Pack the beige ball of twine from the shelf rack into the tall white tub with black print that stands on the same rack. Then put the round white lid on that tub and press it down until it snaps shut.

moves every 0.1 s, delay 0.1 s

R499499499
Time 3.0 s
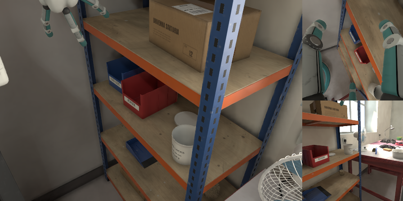C535 R444551427507573568581535453158t500410647i585472647m553573647r447573647l415472647e378433346

R500499498497500500500t500504500i496501500m498497500r502497500l504501500
R503499495493501501500t500507500i493502500m496494500r504494500l507502500
R506499492488504501500t500510500i491503500m494492500r506492500l509503500
R509500488484507501500t500510500i491503500m494492500r506492500l509503500
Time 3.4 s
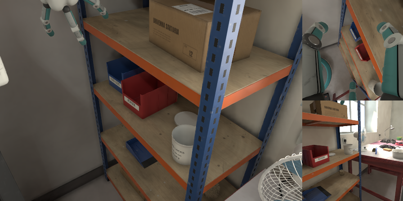C535 R445551426507578562580532450152t500416647i580474647m549568647r451568647l420474647e377433346

R512503485483511502500t500508500i491503500m494492500r506492500l509503500
R516507482485517503500t500506500i490503500m494492500r506492500l510503500
R517512480488521503500t500505500i490504500m494491500r506491500l510504500
R517516480491524502500t500506500i492503500m498497500r502497500l508503500
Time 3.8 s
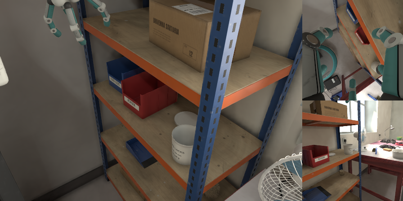C535 R452554419515590541568521429127t500427647i568478647m542558647r458558647l432478647e377433347

R517520479494526501500t500507500i496501500m498497500r502497500l504501500
R518523478498527499500t500503500i499500500m499499500r501499500l501500500
R519528477502526496500t500504500i488504499m492488499r508489499l512504499
R519534476506522491500t500498500i499500500m500499500r500499500l501500500
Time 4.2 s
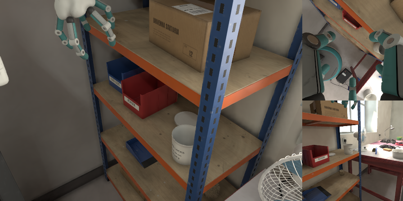C535 R459561411525593528541516410118t500433647i562480647m539554647r461554647l438480647e382434350

R520538475507517486500t500501500i501500500m500501500r500500499l499500500
R519536477508511483500t500502500m502503500r498503500
R517534480509507482500
R516532482509504482500
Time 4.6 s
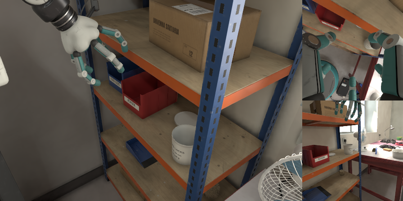C535 R469578401550582529520522404112t500435647i560480647m538551647r462551646l440480647e392437356

R516531483507504481500
R516530485506503481500
R517530486506503482500
R518529488506502483500
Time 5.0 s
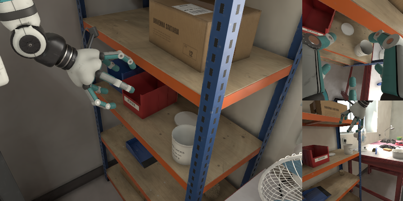C535 R477591395570562534522527406112t500435647i561480647m538551647r462552647l440480647e414449364

R517527489505502484500
R514521492503501487500
R509514495502501491500
R504506497
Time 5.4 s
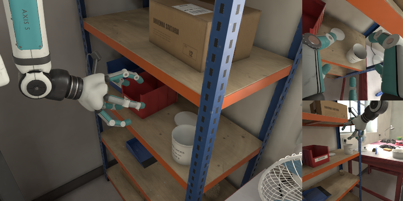C535 R485601392582544536526528408112t500436647i561480647m538551647r462552647l440480647e434470369

hold
hold
hold
hold
hold
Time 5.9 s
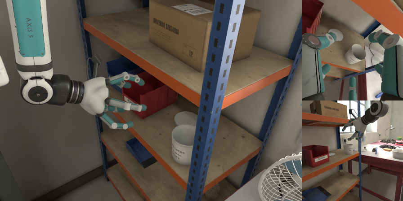C535 R485602391583542536526528408112t500436647i561480647m538551647r462552647l440480647e437474370

R499498500
hold
hold
R499499499
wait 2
R499500499
R499503500e500505501
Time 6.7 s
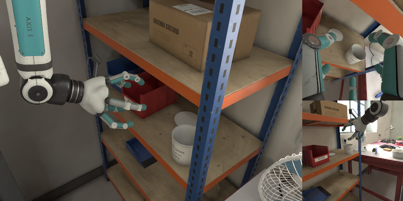C535 R485602391583542536526528408112t500436647i561480647m538551647r462552647l440480647e437473370

R499507500e500509501
R499510500e500512501
R499513499e500514500
R499516499e499517500
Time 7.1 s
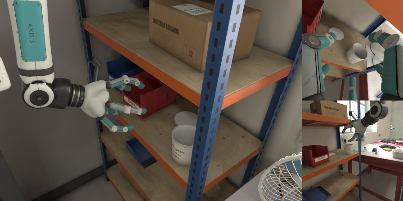C535 R485605391583542536526528408112t500436647i561480647m538551647r462552647l440480647e437476370

R499519499e499520500
R499521500e500523501
R499524500e502526502
R500526499e504527502
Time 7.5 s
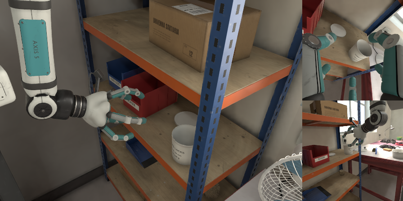C535 R485615391583542536526528408112t500436647i561480647m538551647r462552647l440480647e437485370

R500522499e502524501
R499519500e500520501
R499518500e499520501
R499519499e500521501
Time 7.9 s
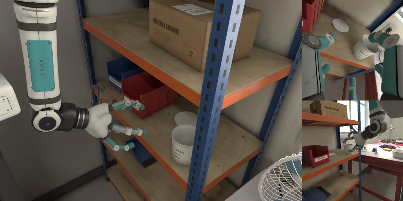C535 R485625391583542536526528408112t500436647i561480647m538551647r462552647l440480647e438495370

R500518499e500520500
R499517500e499519500
R499519500e500520501
R499519500e500521501
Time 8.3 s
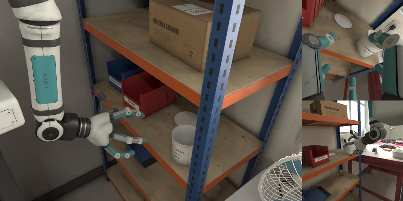C535 R485633391583542536526528408112t500436647i561480647m538551647r462552647l440480647e438504370

R500519499e500520500
R499518499e499520500
R499518499e499520500
R499520500e500522501
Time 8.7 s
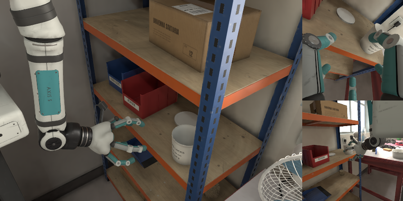C535 R485641391583542536526528408112t500436647i561480647m538551647r462552647l440480647e438512370

R499521500e500522501
R499520500e500521501
R500519500e500520500
R500519499e500520500
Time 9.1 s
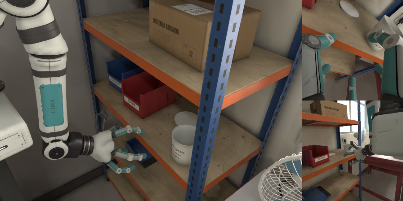C535 R485650391583542536526528408112t500436647i561480647m538551647r462552647l440480647e438521370

R499519499e500520500
R499518500e500520501
R499518500e500520501
R499519499e500521501
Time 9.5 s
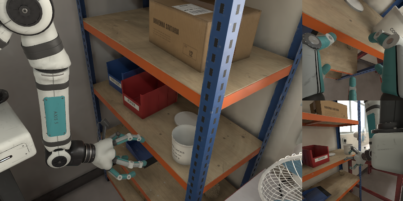C535 R485659391583542536526528408112t500436647i561480647m538551647r462552647l440480647e438530370

R499519499e500521500
R500518500e500520500
R500518500e500519501
R499518500e500520501
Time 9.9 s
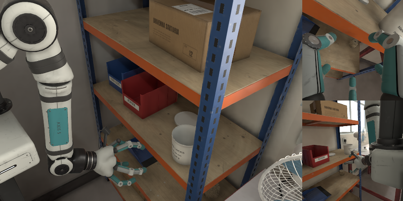C535 R485666391583542536526528408112t500436647i561480647m538551647r462552647l440480647e438538370

R499518500e499519500
R499519499e499520500
R500521499e501523500
R500519500e500521501
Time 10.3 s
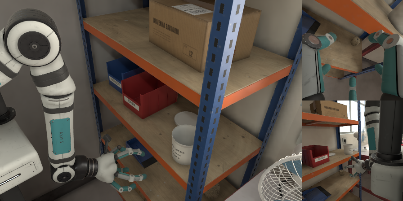C535 R485676391583542536526528408112t500436647i561480647m538551647r462552647l440480647e438546370

R499518500e499519501
R499519500e500521501
R499519499e500520500
R500519499e500521500
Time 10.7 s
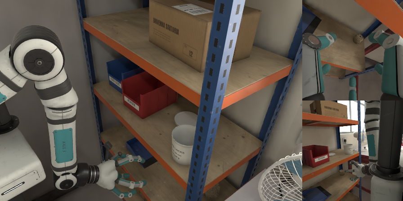C535 R485685391583542536526528408112t500436647i561480647m538551647r462552647l440480647e438555370

R500520500e500521501
R499519500e500521501
R499518500e500520501
R500518499e500519500
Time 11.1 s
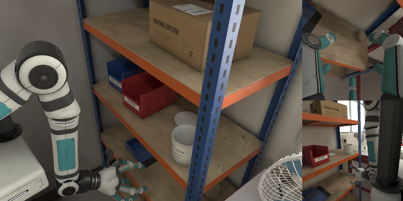C535 R485693391583542536526528408112t500436647i561480647m538551647r462552647l440480647e438564370

R500517500e499518500
R499513500e497515499
R499509500e497511499
R499507499e499508500
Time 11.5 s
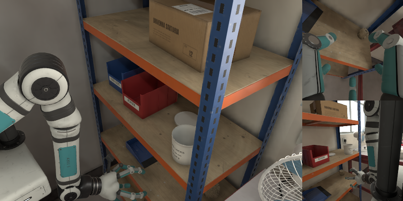C535 R485700391583542536526528408112t500436647i561480647m538551647r462552647l440480647e437571370

Re500505500
hold
hold
hold
R509501502500500499500t500497500i504499500m502503500r498503500l496499500
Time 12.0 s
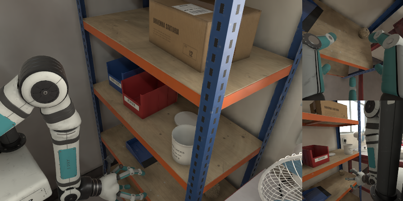C535 R485701391583542536526528408112t500436647i561480647m538551647r462552647l440480647e437573370

R521501504501501497500t500493500i507498500m504506500r496506500l493498500
R533502506502502496500t500493500i507497500m504507500r496506500l493497500
R542502507502502495500
R549502509502502494500
